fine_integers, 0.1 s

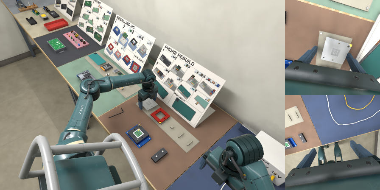R 393 -139 272, 0 0 -100, 0 -100 0, 110. L 546 410 23, 1 -1 -100, 100 6 1, 95. Base. Camera 74 -171 890, 41 55 -73, 81 -59 1
39272,-13867,27206,-31412,0,4,11000,54551,40966,2252,21414,22841,21,9497,0,0,0

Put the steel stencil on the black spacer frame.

39272,-13868,27206,-31413,1,4,11000,54620,40978,2565,21515,22747,20,9497,-17,5,0
